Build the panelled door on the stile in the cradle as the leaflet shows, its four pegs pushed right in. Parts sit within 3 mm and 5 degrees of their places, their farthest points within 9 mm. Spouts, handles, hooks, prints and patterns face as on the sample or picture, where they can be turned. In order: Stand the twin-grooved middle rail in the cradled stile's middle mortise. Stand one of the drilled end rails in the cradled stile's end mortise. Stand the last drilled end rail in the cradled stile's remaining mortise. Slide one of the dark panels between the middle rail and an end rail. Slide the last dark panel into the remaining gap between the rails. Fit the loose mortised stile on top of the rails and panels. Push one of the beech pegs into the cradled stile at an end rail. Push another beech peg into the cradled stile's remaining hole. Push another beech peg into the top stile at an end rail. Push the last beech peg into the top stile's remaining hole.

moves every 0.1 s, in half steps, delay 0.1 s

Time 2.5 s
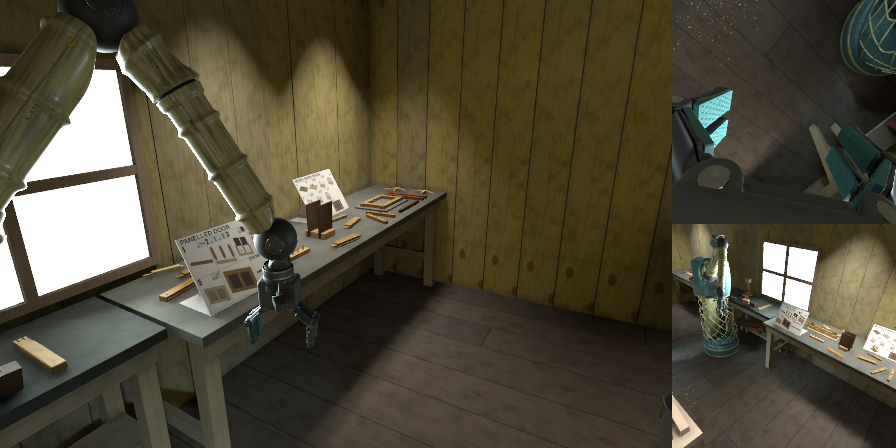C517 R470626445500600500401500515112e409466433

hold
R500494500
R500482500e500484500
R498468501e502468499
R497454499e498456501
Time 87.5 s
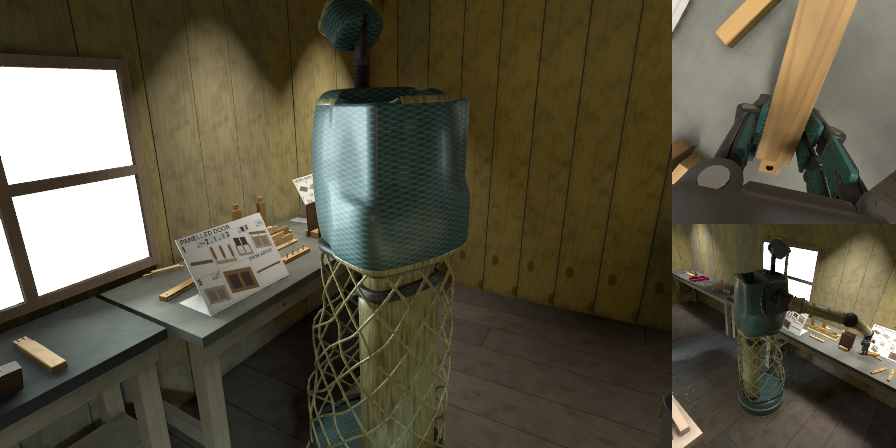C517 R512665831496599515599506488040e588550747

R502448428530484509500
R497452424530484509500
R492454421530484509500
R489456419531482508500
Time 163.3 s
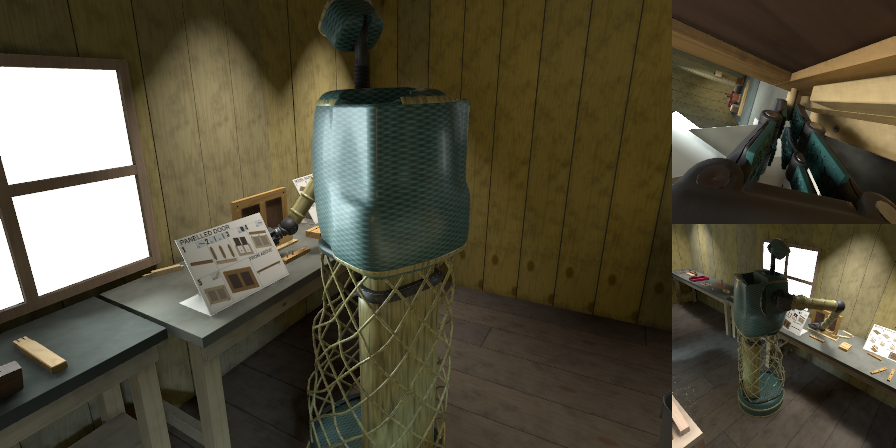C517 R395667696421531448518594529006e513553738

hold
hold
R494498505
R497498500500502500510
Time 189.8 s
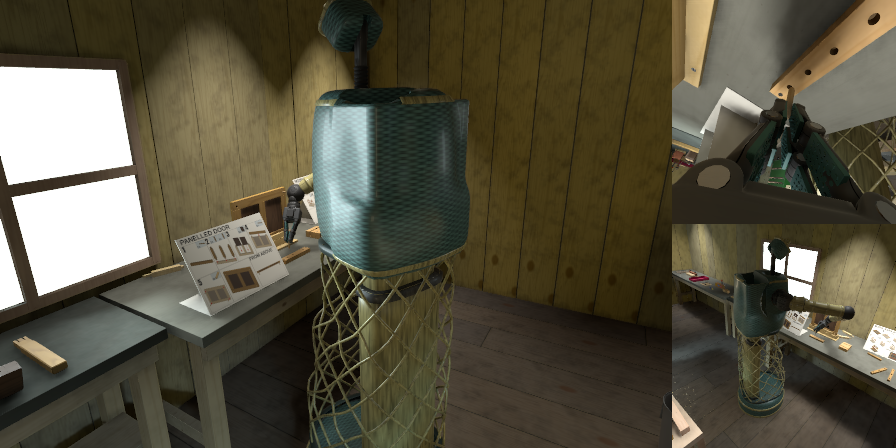C517 R441657709485583447598508484006e554550749

R468444482531482512500
R469444485531482512500
R468446482529482511500
R468444487529482511500
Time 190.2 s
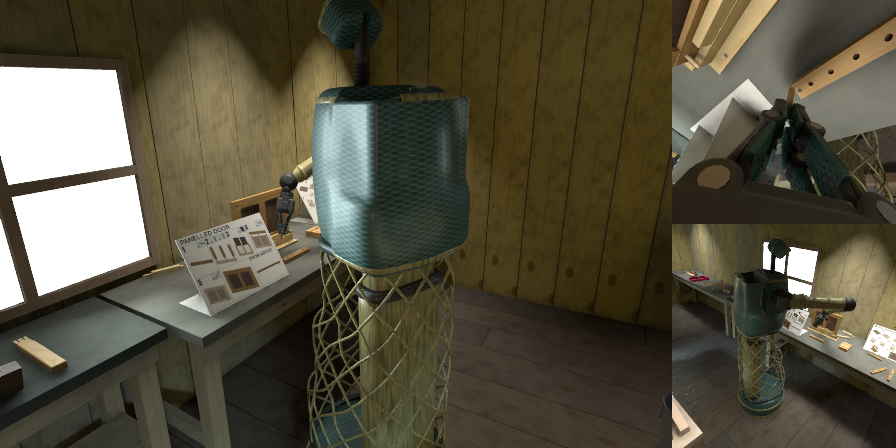C517 R434646705483592465598518502006e547535748

R469444488529480511500
R471446489529482511500
R470448491529482511500
R470448491531482512500
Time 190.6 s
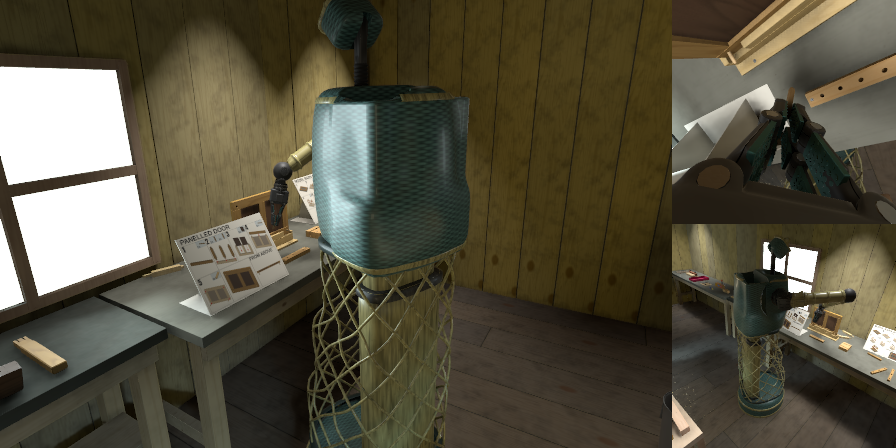C517 R428634703479596483595524520006e539519745

R470452491530482514500
R470456494530482514500
R473460493529482511500
R471464492529482511500
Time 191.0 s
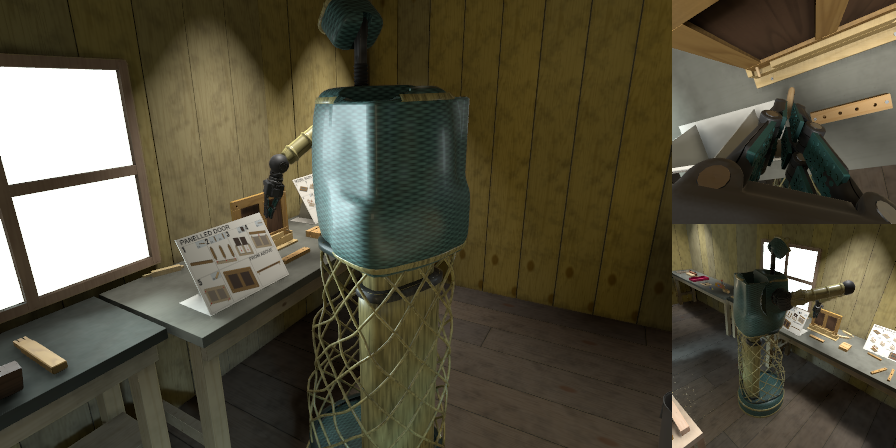C517 R421624702471596501589527538006e532505741

R470470491531482512500
R471476489531482512500
R473480490531482512500
R474484489529482511500
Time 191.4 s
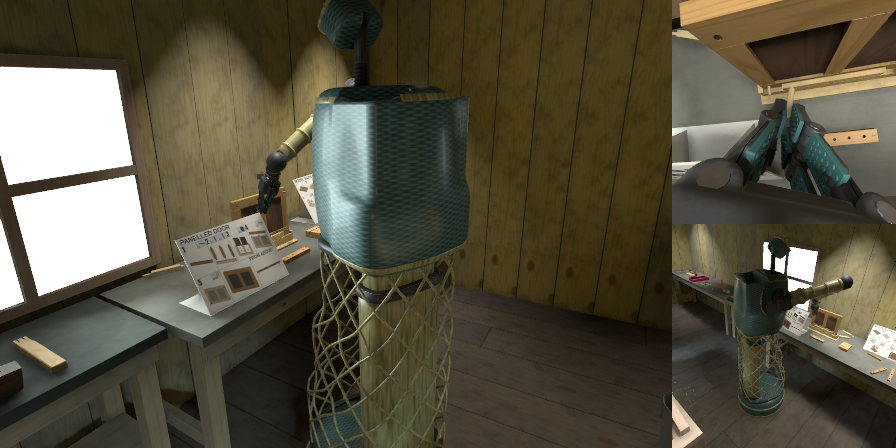C517 R415618700461590518580523555006e525497736

R474490489529482511500
R472494487531482512500
R473498486531482512500
R474502484531482512500
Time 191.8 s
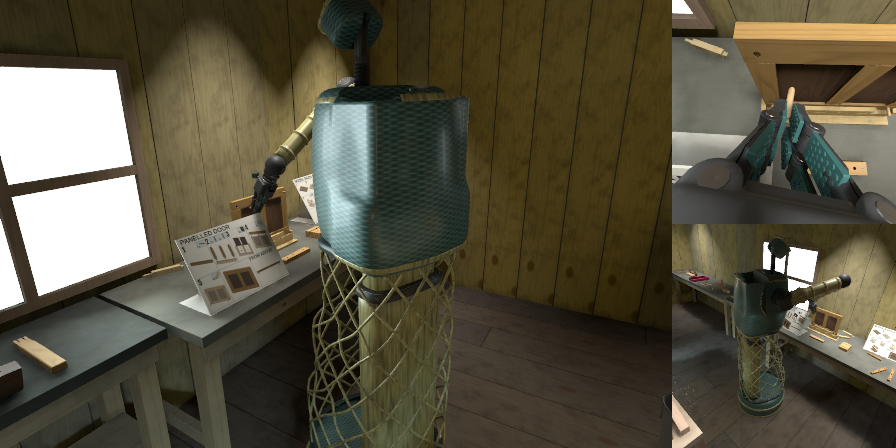C517 R409616697451581531570515570006e518496733

R474504484529482511500
R476504485526484511500
R479504488525486510500
R485504490519490508500
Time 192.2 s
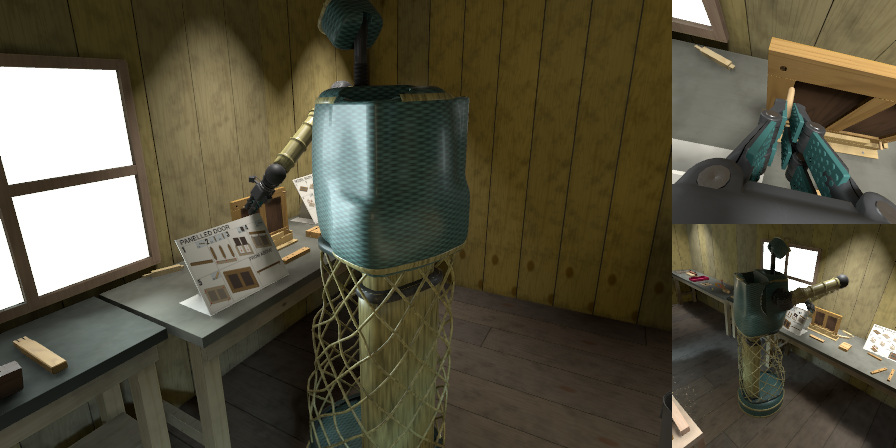C517 R404616694440569540559505580006e510499731

R490504493511494505500
R495502497506496502500
hold
hold
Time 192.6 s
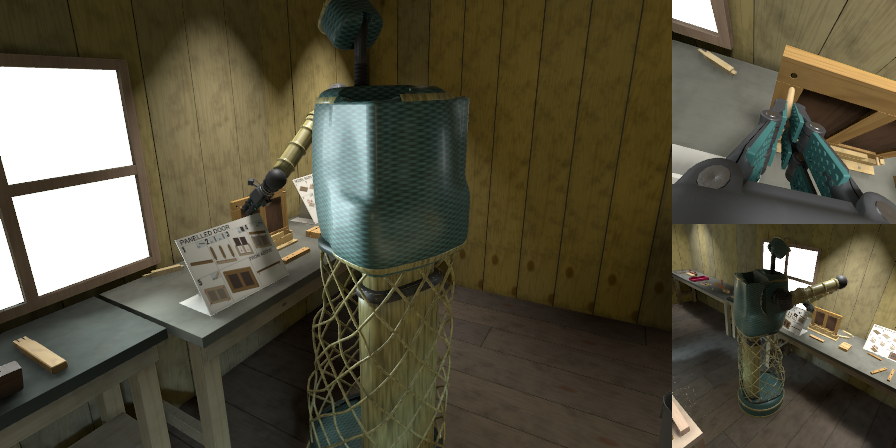C517 R402617693436564543555500583006e506502730

R493496503
R485494507500500497500
R481494509
R481496509500500497500
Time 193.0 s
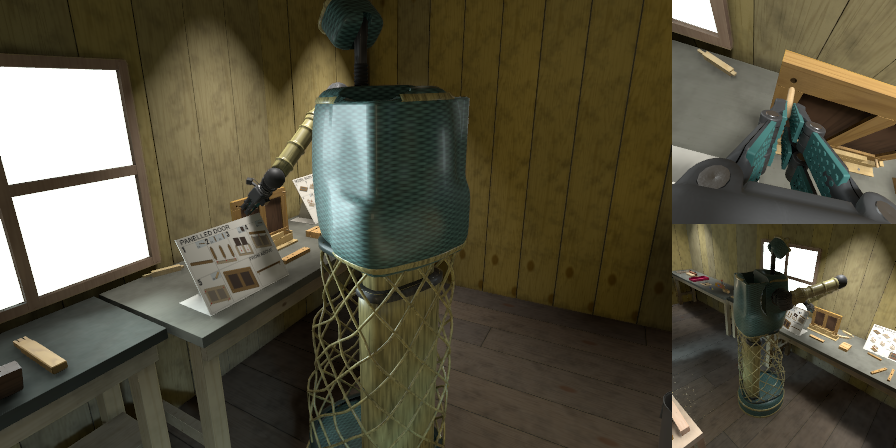C517 R400616694437565542555499583006e506501729

R483496510
R485496511498500496500
R482496514
R478496514498500496500
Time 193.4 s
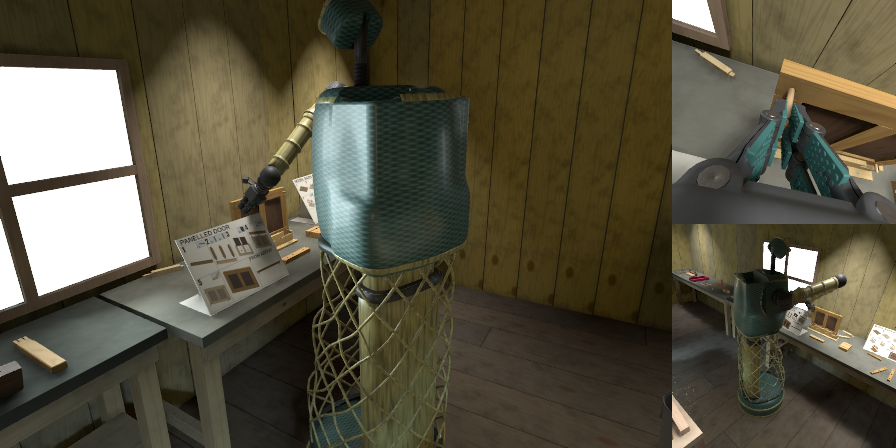C517 R396616696438567542555499583007e505500728

R479498512
R474498516498500499500
R472502519
R471504521
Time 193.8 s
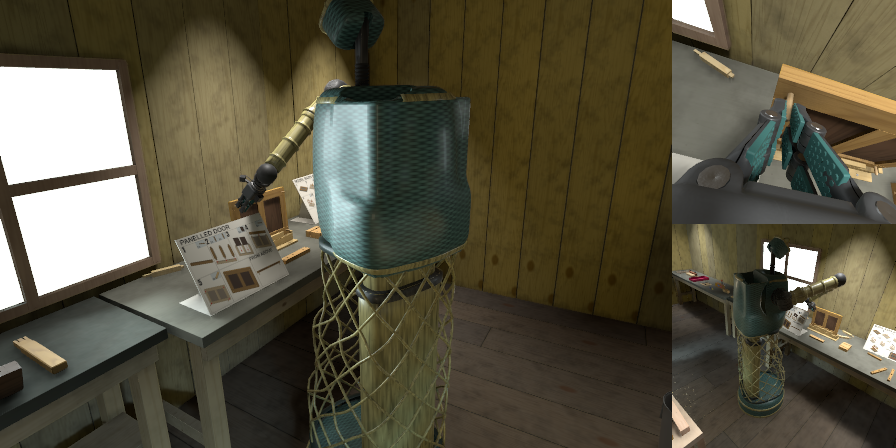C517 R393615698440568541555499583008e504498727

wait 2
R485504511
hold
R486504510
R490502507
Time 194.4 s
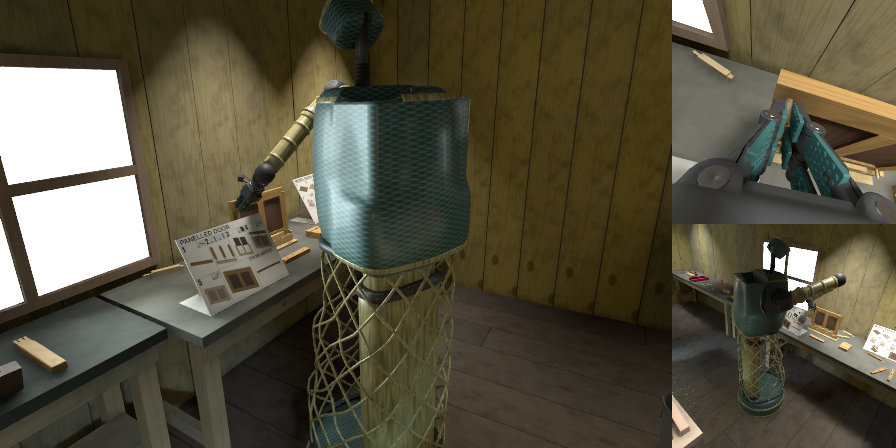C517 R392615699440569540555499583007e503498727

R495502504
R497500500
R500500497500500500510
R500498497500500500508
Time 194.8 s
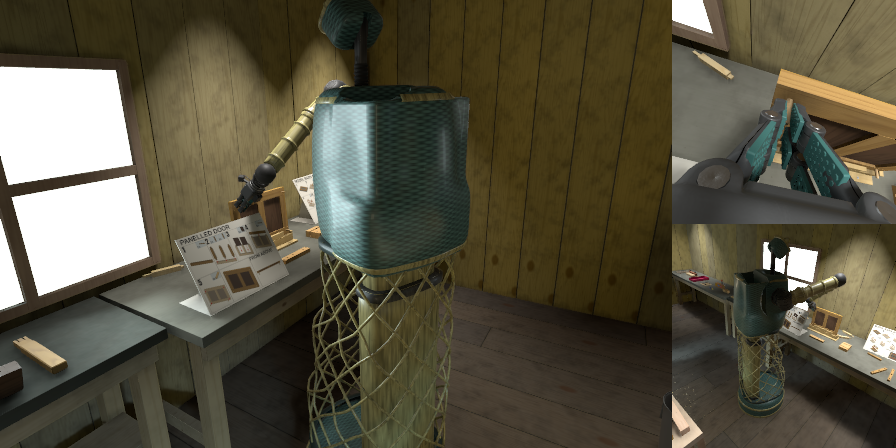C517 R392615699439568541555499583007e504498727

hold
hold
R501500498500500497500
R504502498497500493500
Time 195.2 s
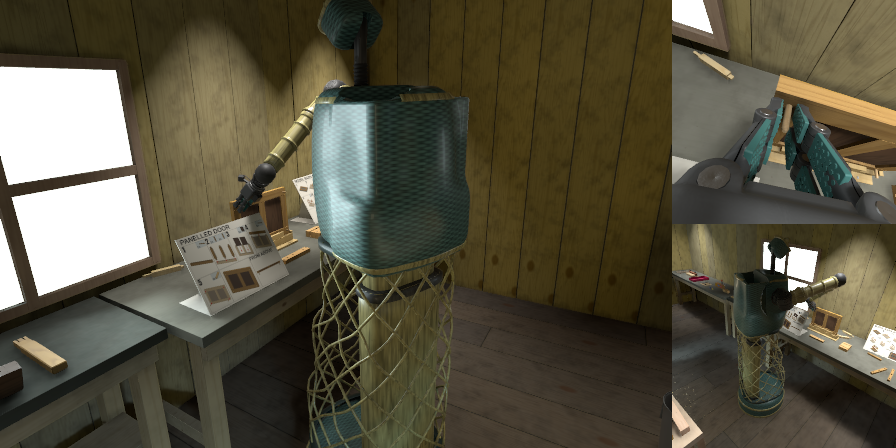C517 R392615698439568541555499583015e504498727

R506502495493500490500e495474487
R510502493488500482500e494462481
R517500490485500477500e493454475
R521500488481500472500e491450471
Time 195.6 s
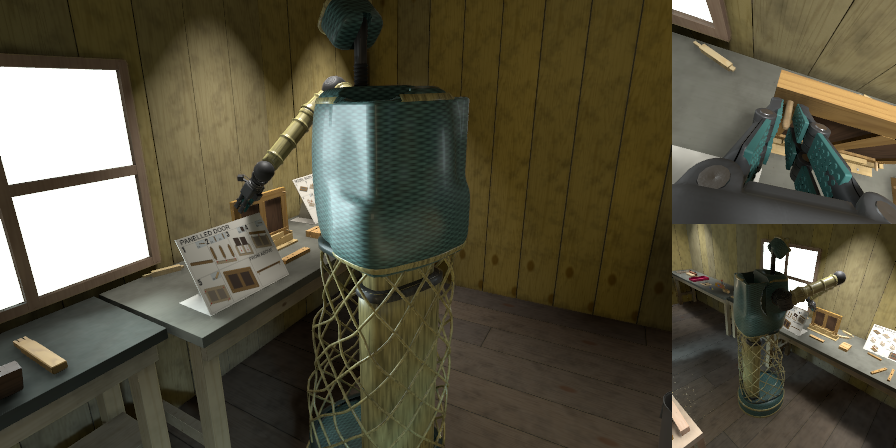C517 R394615698445575537555499583015e503493724

R521500488480500469500e489454470
R518500488482500470500
R516502487483502473500
R511500491485502480500
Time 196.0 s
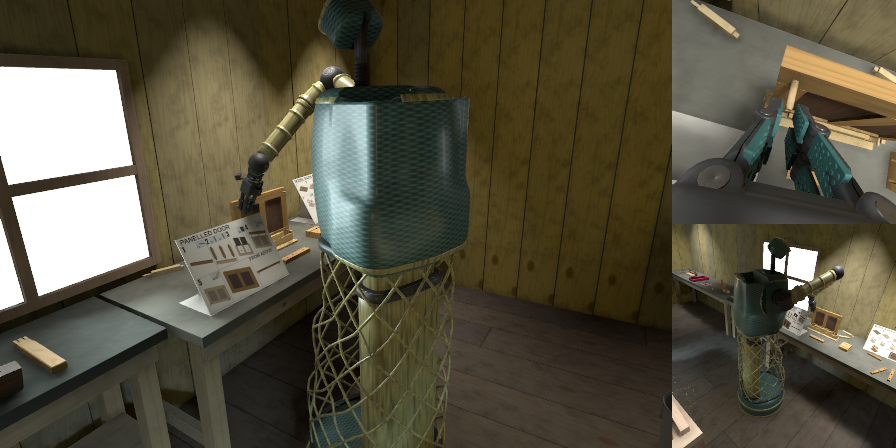C517 R398616695463589526555498584015e501484719

R509500494490500486500
hold
hold
R500500497498500499500
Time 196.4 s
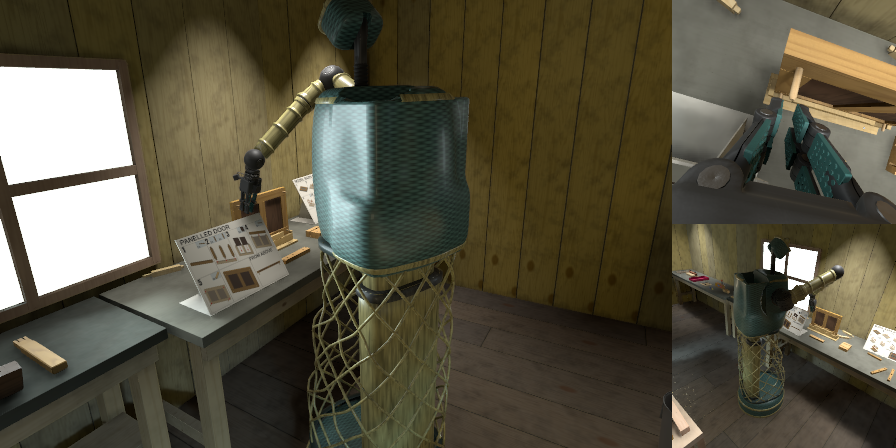C517 R400615694473594519555499583015e501484718

R501500498498500499485
R500500500500500500500
hold
hold
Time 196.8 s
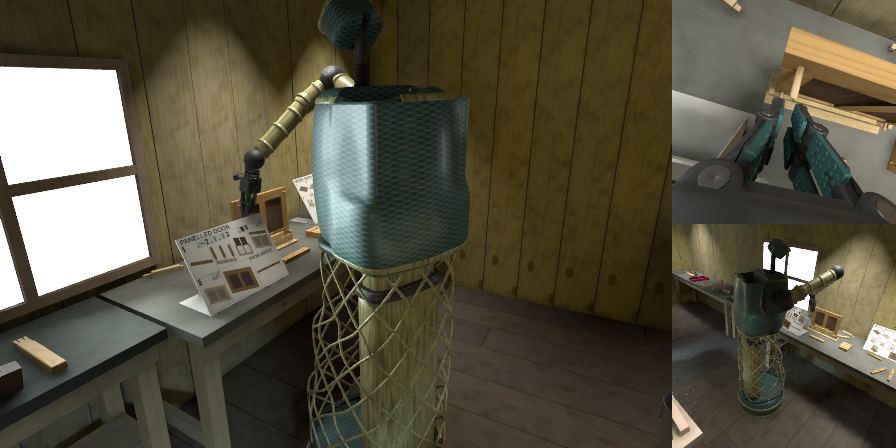C517 R400616694473595519555499583003e501484719

hold
hold
hold
R500498500496500495500
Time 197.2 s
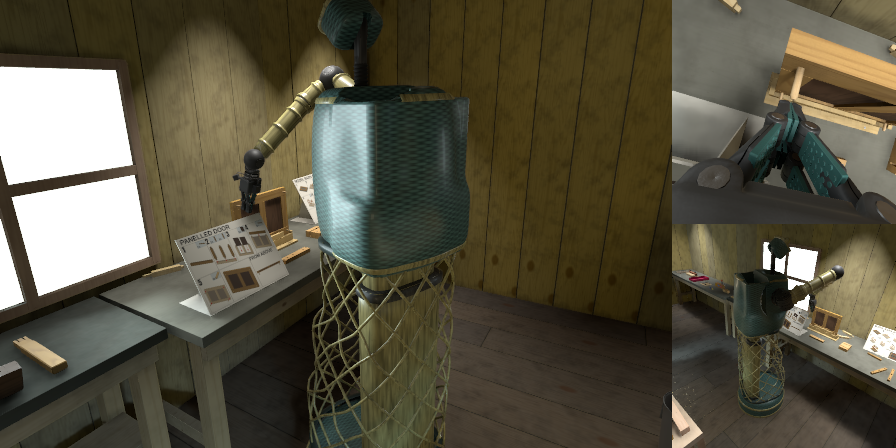C517 R400616693473594519555499583000e501484719

R499496502493500490500
R495494504492500484500
R495492504488500482500
R493494503489500485500
